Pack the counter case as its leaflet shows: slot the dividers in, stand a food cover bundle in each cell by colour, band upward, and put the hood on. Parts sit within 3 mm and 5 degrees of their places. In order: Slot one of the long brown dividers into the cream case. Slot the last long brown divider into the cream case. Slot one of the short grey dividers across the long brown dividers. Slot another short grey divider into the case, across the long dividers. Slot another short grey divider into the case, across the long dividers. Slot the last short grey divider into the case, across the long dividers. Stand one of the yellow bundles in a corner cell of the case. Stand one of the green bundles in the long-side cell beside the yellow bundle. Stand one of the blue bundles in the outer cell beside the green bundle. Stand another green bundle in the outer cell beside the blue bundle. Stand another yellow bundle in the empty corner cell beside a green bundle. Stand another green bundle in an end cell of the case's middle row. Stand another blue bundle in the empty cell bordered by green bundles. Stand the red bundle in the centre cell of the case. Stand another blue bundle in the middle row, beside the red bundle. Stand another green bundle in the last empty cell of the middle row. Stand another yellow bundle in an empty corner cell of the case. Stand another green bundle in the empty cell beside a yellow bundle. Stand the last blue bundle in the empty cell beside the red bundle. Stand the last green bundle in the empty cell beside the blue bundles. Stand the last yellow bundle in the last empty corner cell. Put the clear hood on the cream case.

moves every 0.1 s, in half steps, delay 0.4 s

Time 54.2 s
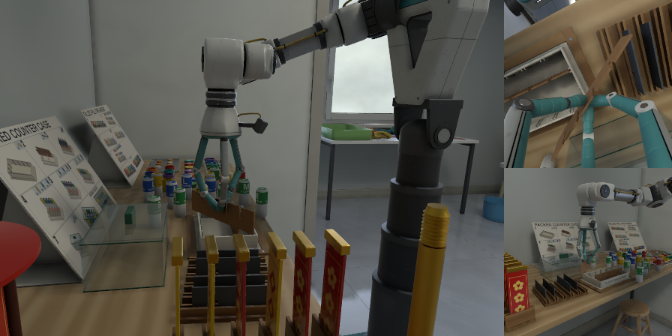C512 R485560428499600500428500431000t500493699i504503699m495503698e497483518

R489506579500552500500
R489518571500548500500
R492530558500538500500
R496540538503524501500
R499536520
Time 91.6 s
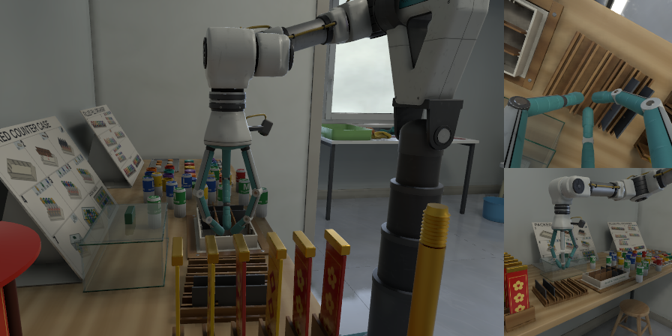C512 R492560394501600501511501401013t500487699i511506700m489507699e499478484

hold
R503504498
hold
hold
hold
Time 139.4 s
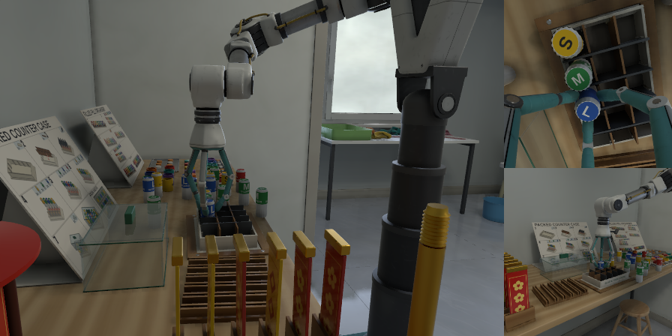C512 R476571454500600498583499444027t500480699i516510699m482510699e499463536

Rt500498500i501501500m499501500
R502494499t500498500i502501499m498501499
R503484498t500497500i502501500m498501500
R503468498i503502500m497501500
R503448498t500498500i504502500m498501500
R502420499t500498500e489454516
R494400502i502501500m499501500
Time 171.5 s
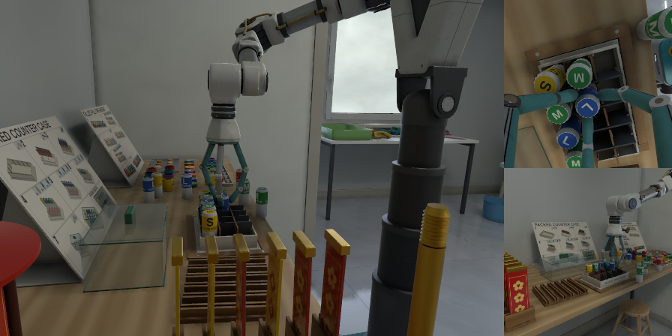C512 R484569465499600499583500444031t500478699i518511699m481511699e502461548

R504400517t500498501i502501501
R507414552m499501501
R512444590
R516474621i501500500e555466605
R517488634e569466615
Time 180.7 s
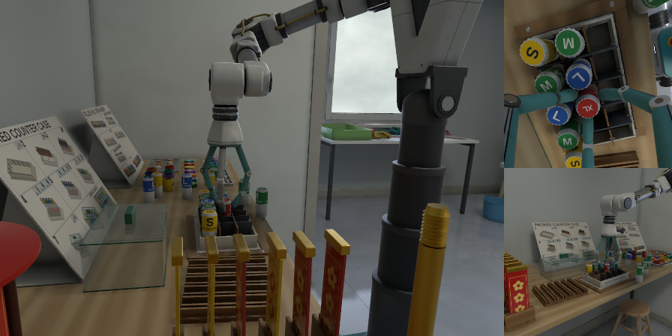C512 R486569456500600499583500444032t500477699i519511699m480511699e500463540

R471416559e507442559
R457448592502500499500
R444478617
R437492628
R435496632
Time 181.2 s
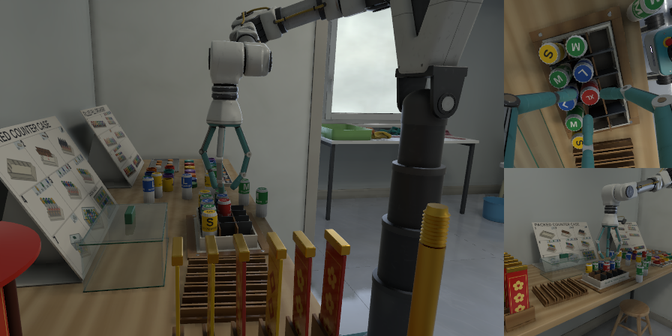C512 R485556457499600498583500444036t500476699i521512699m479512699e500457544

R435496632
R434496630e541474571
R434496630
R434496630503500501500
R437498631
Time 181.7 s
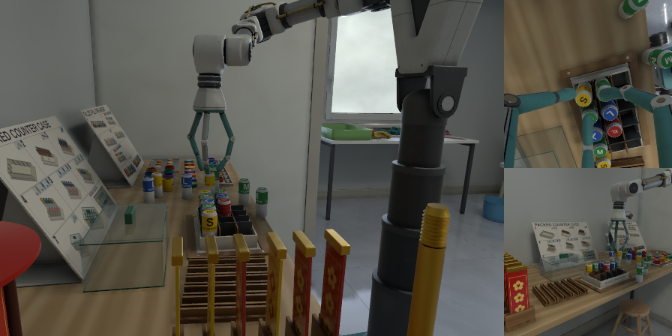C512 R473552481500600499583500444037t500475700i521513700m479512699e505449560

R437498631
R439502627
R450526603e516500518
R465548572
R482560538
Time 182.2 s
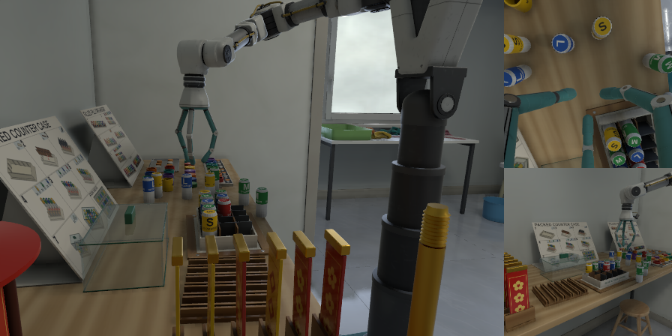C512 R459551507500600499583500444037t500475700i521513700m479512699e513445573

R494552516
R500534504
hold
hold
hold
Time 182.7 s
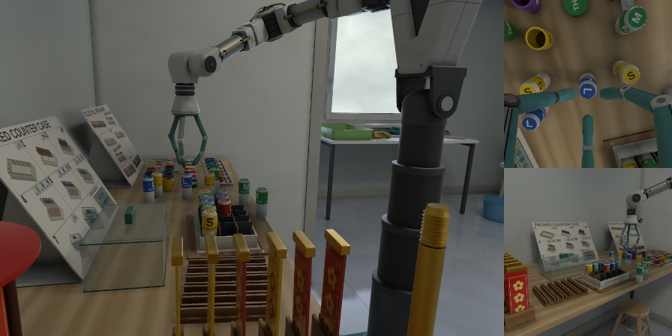C512 R451559524500600500583499444037t500475700i521513700m479512699e516446576

hold
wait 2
R503512498t500498500i502501500m498501501
R503526498
R504540500m498501500
R503542501
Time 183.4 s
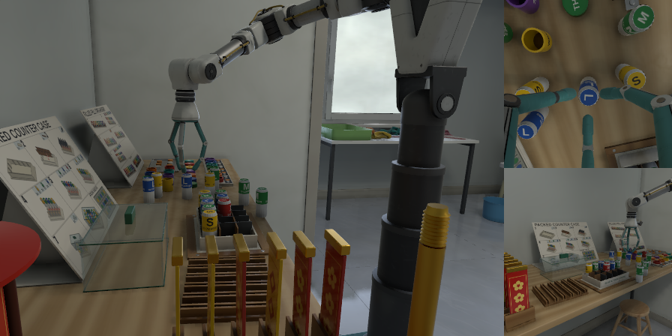C512 R451562524500600500583500444037t500475700i521513700m479512699e516448575

R503530501
R502516499
hold
hold
hold
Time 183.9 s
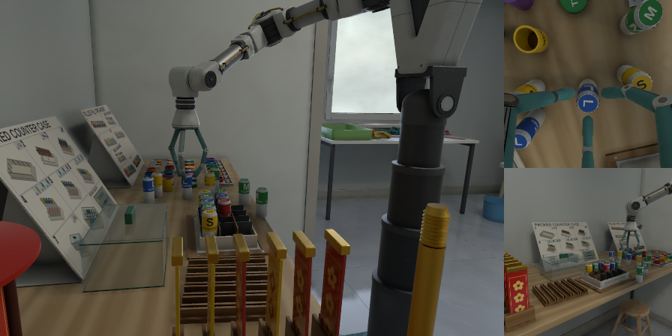C512 R451568525500600500583500444041t500473700i523514700m477513699e515450574

hold
Rt500506500i495497500m504498500
R503498498
Rt500506500i495497500m504498500
Rt500503500i496498500m504498500
R502492499t500501500
R502484499t500506498i493496497m505497498
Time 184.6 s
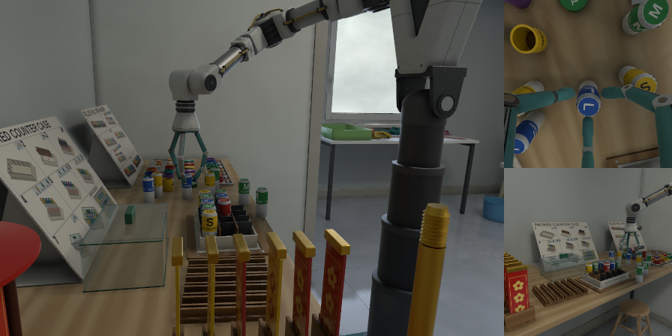C512 R451570525500600500583500444041t500473700i523514700m476513699e515451573

R502466499t500510496i488493495m511494496
R503446498t500512496i486491494m514492495
R504416495t500512496i486491495m515491495e507464519
R509392487t500513496i484489494m517490494e510456522
R518386465i483489494m517489494e506454517
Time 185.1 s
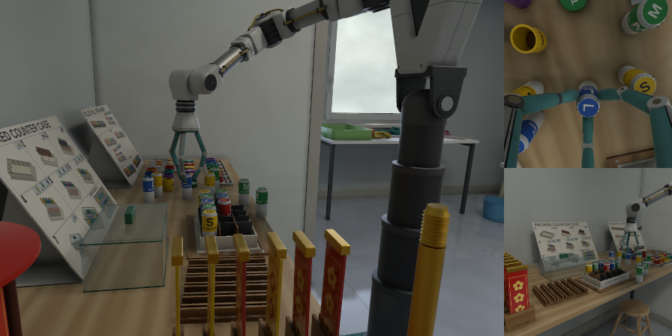C512 R451569524500600500583500444029t500480700i518511700m481511700e515451573

R531396437m518489493
R546426409t500514496i482489493
R555454389
R559478377
R560490371
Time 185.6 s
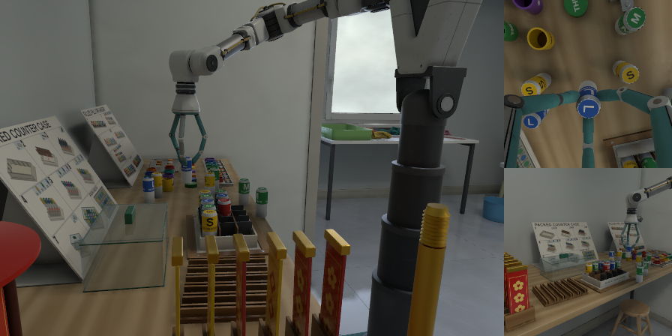C512 R451554523499600500583501444027t500481699i517510699m482511699e517444577

R562496370e458508446
R562498370
R563498372
R564498371
R564498371
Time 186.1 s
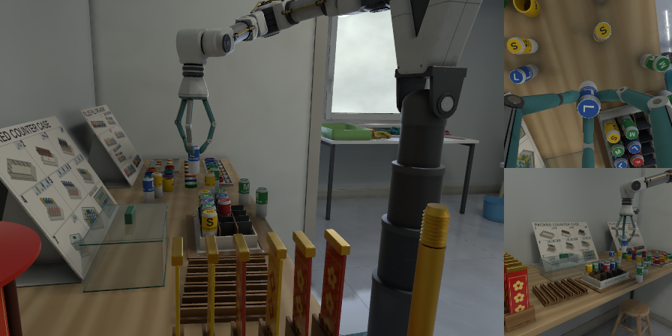C512 R461545502499600500583501444027t500481699i517510699m482511699e513443573

R562498370
R562498370e461514413
R561498373
R559500384
R551500398
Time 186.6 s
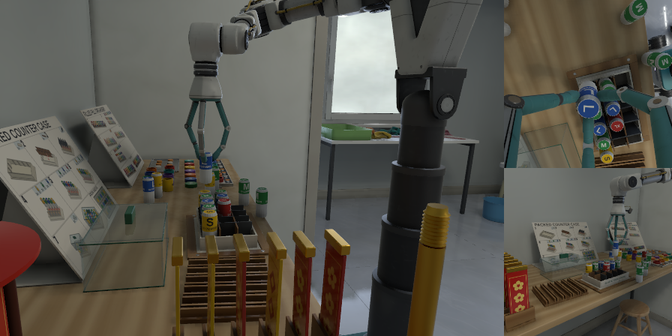C512 R473545477500600500583501444027t500481699i517510699m482511699e504446559

R540502422
R528504444
R516502466
hold
hold
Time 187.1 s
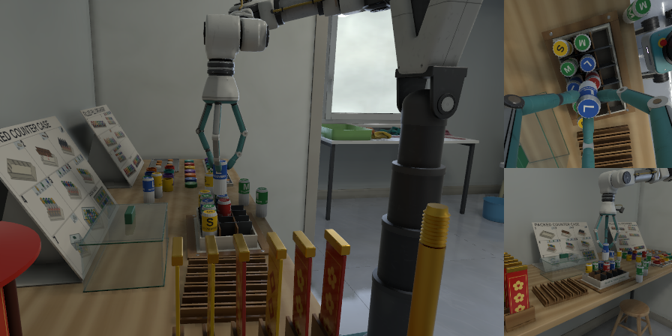C512 R484545453500600500583500444027t500481699i517510699m482511699e497449540

hold
Rm518488493
hold
R503510501497500499500t500513497i483490494m517489494
R504530502494500499500
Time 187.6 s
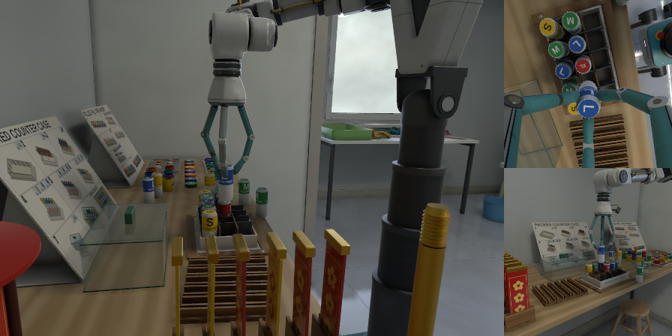C512 R487545445500600500583500444027t500481699i517510699m482511699e495451534

R503556505
R503576505t500512496i484491494m516490494
R503584501m515490494
R503586498i485491495
R503578498498500501500t500511497
R503564501e507528493
R502544499e505518497
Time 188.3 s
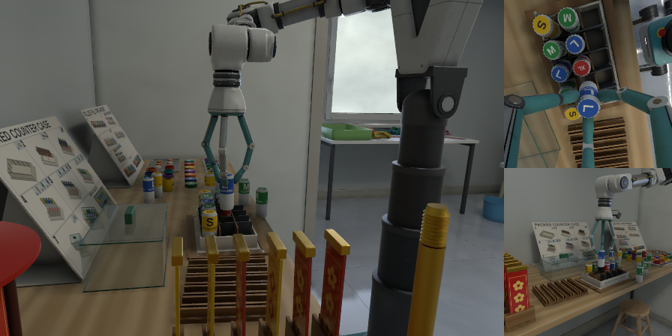C512 R488553446501600498583498444027t500481699i517510699m482511699e496455535

R502524499
hold
hold
hold
Rt500506499i493495498m508495498
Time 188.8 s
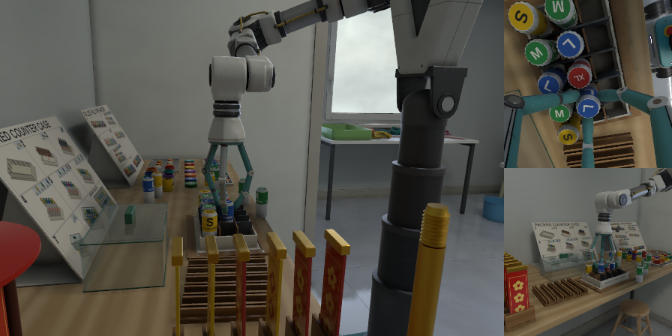C512 R488567446501600497583498444027t500481699i517510699m481510699e498462533

R502502499t500499500i500500501m500500501
Ri501500500m499500500
Rt500498500i501501500m499501500
R503494498t500498500i502501499m499501499
R503484498t500498500m498501500
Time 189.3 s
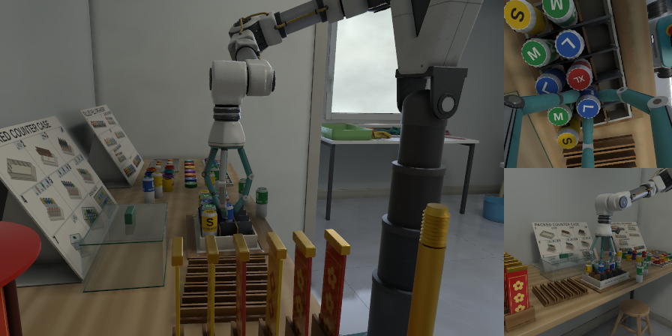C512 R488569446500600497583498444028t500481699i517510699m481511699e498463533

R503468498
R502450499t500498500i502501500m499500500
R504422502t500498500
R508402512
R527414542502500499500
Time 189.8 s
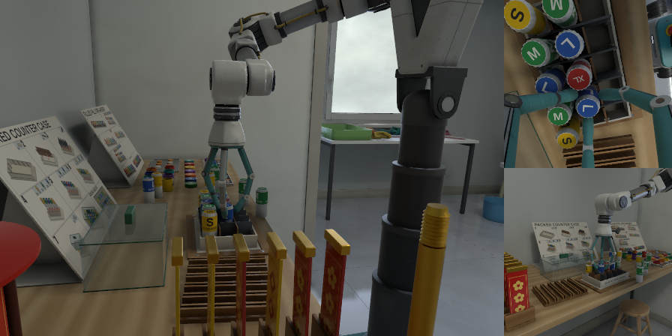C512 R488568446500600497583498444034t500477699i519512699m479512699e498463533

R543442575
R559472603504500500500
R563488614
R567494616e548484609
R567498616503500501500
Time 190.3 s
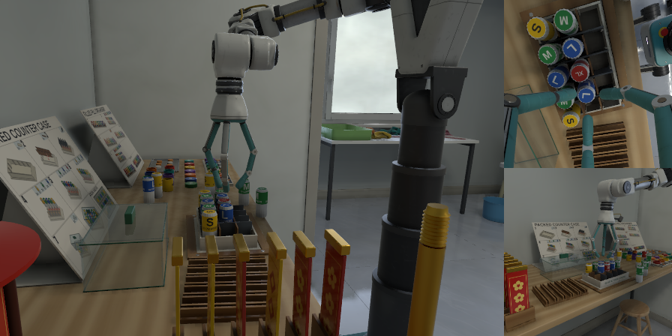C512 R489553449500600497583498444037t500475699i521513699m478512699e497456538

R569498615
R566504610504500500500
R553524587
R538546559
R519554530
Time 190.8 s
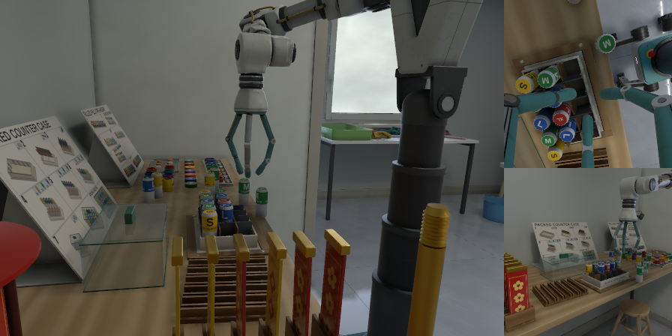C512 R501551472499600498583499444037t500475699i521513699m478512699e505453558

R509548511
R504530502
hold
hold
hold
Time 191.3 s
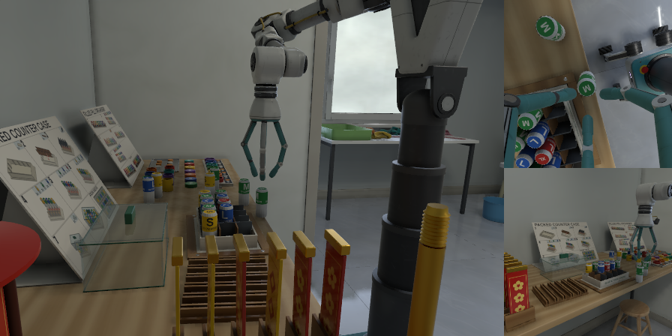C512 R510558487500600500583500444037t500475699i521513699m478512699e515454572

hold
R500506504t500498500i502501500m498501500
R498514508
R498528511t500498500
R499538506
R501540502
R502536499
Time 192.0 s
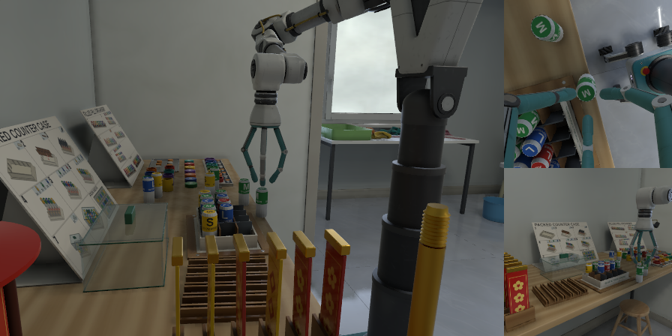C512 R510561487500600500583500444037t500475699i521513699m478512699e515456572

R502524499
hold
hold
hold
hold
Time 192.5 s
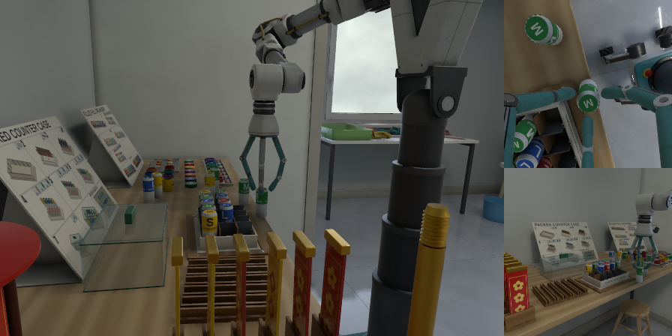C512 R509568488500600500583500444041t500473699i523514699m476513699e516459571

Rt500505500i497498500m504498500
R502500499
Rt500505500i497498500
Rt500504500i497498500m504498500
R503492498i497498500
R503484498i497498500m504498500e500486507
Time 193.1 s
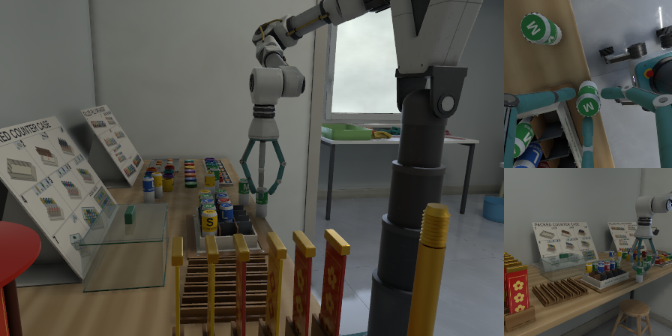C512 R509570488500600500583500444037t500476699i521513699m478512699e516460571

R503466498t500505498i494497498m505497498e500478512
R502446499t500511497i487493496m512493496e501468516
R501414494t500515495i482489493m518490493e501458521
R498390485i482489493e495448515
R487386458m518489493
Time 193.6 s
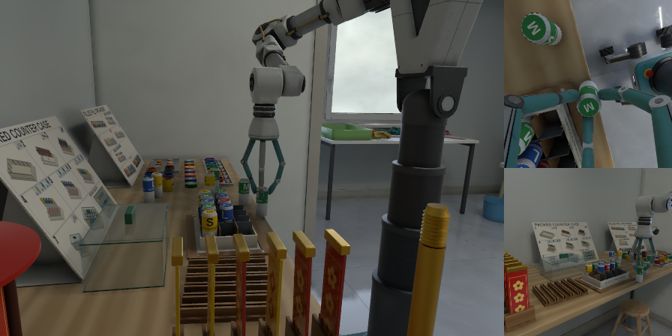C512 R509569488500600500583500444030t500480700i519511699m481511700e516459571

R476398430
R466428398
R457458378
R454480365
R452492362
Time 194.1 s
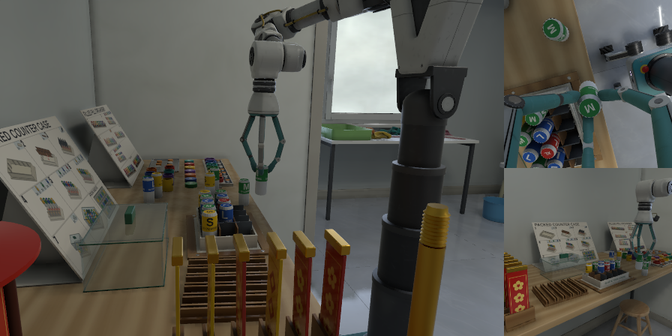C512 R508554487499600499583500443027t500482699i518511699m482510699e515452573

R452496362e446504375
R453498367
R458498375
R462500389
R471500414
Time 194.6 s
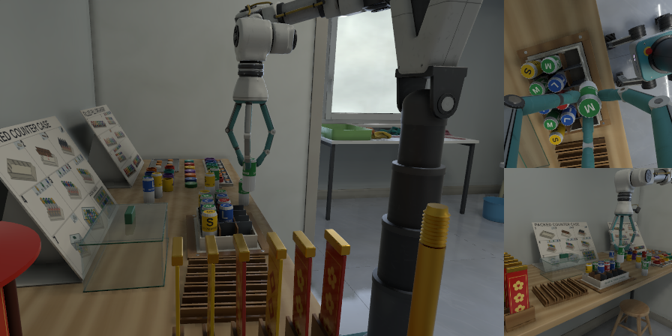C512 R499545461500600500583500444027t500482699i518511699m482510699e501450552

R480504439
R490504466
R496502483
R500498493
hold
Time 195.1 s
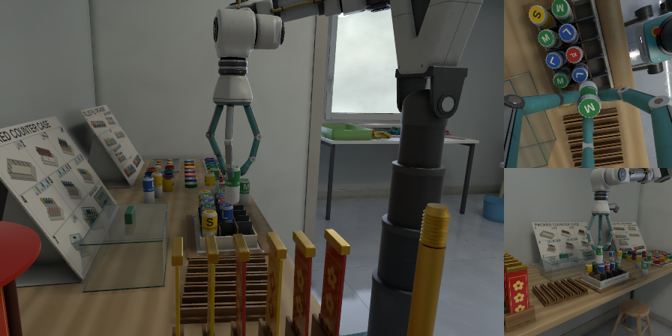C512 R491545439500600501583500444027t500482699i518511699m482510699e494452529

R503498498498500501500t500512496i482490493m519490493
hold
hold
R502498499
R502510499t500511497i483491494m517491494
R500530500499500498500
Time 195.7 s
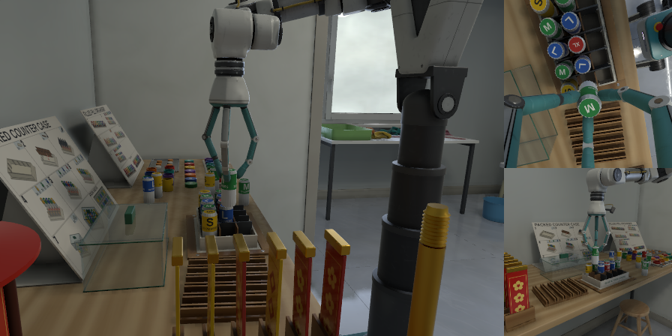C512 R490546436500600500583500444027t500482699i518511699m482510699e494452525

R501554502t500510497i484491494m516491494
R501574502m516492494
R500584500
R502586499e511542488
R502578499i485492495e510536489
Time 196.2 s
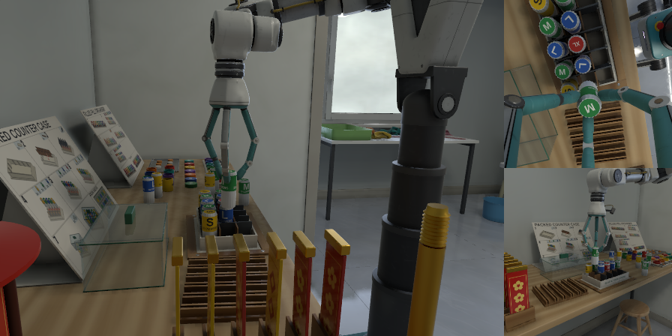C512 R489547436500600499583500444027t500482699i518511699m482511699e494453525

R502564499
R503544501
R502524499
hold
hold
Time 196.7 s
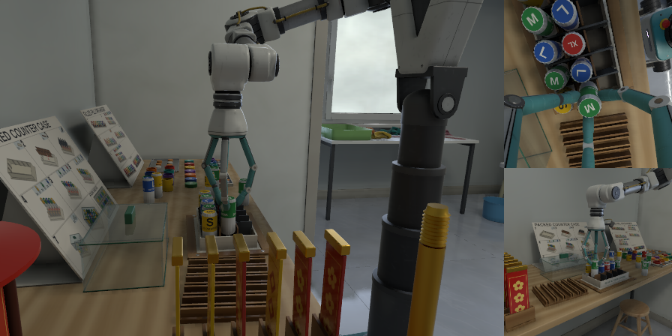C512 R489563436501600499583499444027t500482699i518511699m482511699e496461523

hold
Rt500507498i488494496m511494496
R503502501t500502499i496498499m504498499
Rt500499500i501500500m499500500
Rt500499500i501501500m499501500
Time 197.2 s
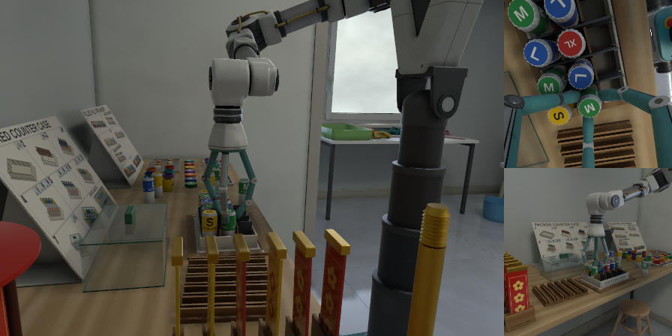C512 R489569436501600499583499444027t500482699i518511699m482511699e497464522

R503496498t500498500i502501500m499501500
R503486498t500498500m499501500
R503466498i501501500m499501500
R502446499t500498500
R499416503t500497500i501500500
R497398514
R491412549t500498501m499500501
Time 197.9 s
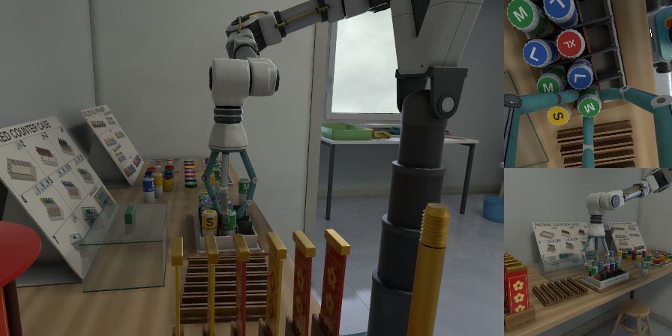C512 R489568436501600499583499444033t500479699i520512699m480512699e497464523

R483446589
R476478622e520468613
R473492636e529472619
R473496639e536472619
R473498639e543476615
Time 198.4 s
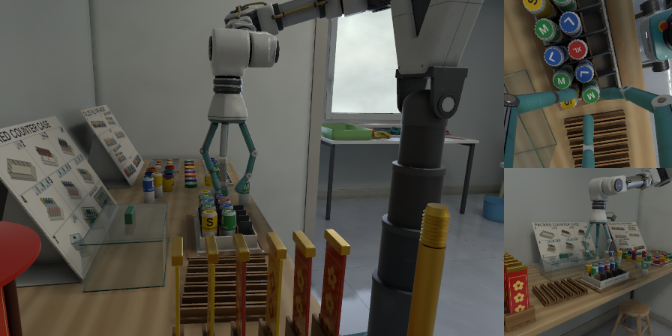C512 R488553440500600499583499444037t500475699i521512699m479513699e495457527

R473498639e548474612
R473496639
R471496637
R473498639503500501500
R473498639
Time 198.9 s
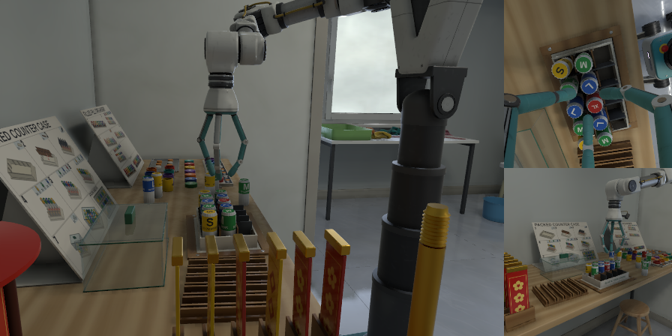C512 R482552467501600498583499444037t500475700i521512699m478513700e501451550

R473498639
R471498637
R471498637
R473500639501500502500e562478563
R474506633
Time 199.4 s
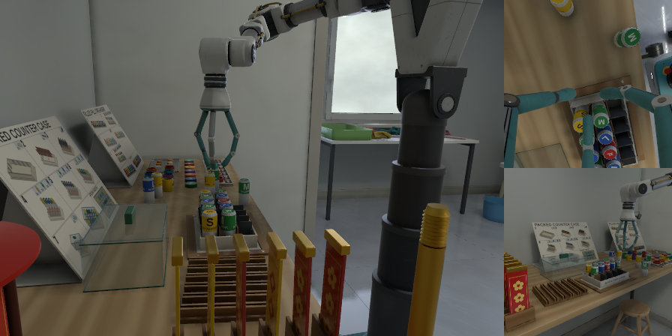C512 R476551495500600499583499444037t500475700i521512699m478513700e512447571

R479526608
R486548578
R492556543
R496550519
R500532504
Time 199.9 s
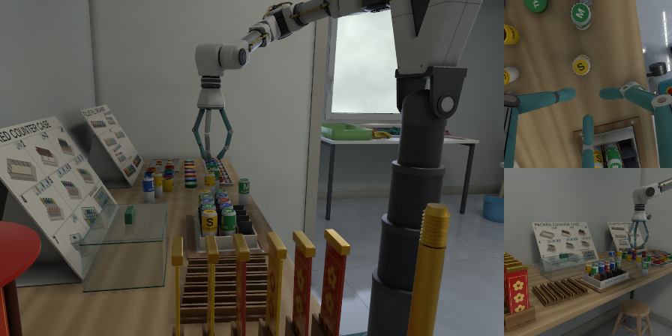C512 R470552522500600499583500444037t500475700i521512699m478513700e525443585

hold
hold
hold
hold
R503512498t500498500i502501501m498501500
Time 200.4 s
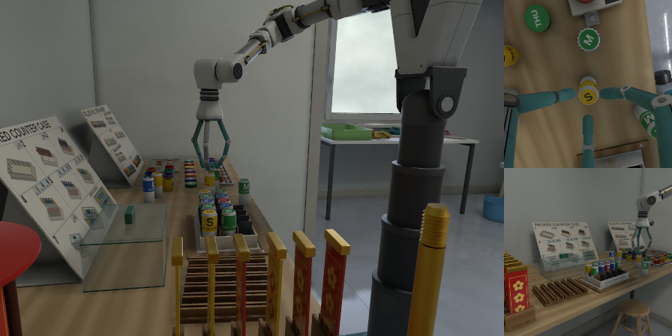C512 R468562530500600499583500444037t500475700i521512699m478513700e527445586

R501526497
R502542499
R501548497
R503544498
R503532498
R503518498
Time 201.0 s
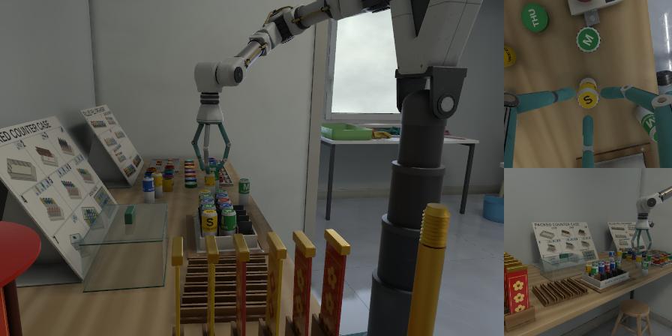C512 R468564530500600500583500444040t500473700i523513700m477513700e526446586

hold
hold
hold
hold
Rt500505500i495497500m505497500
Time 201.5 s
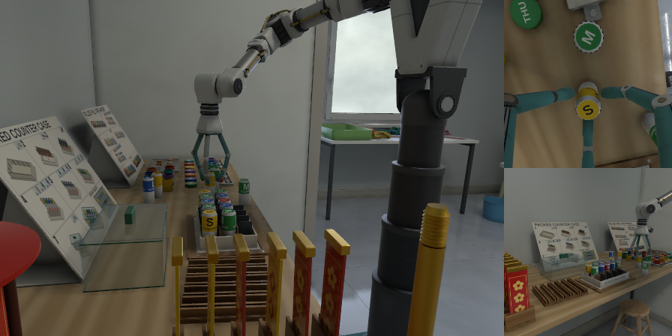C512 R468572530500600500583500444041t500473700i523513700m476514700e524449583

R502498499
Rt500505500i495497500m505497500
Ri497498499m502499499
R503492498t500506498i492495497m508495497
R503484498t500512496i485491494m515491494
R504464495t500516495i481489493m520489493
R509444487t500514495i481489493e508476512
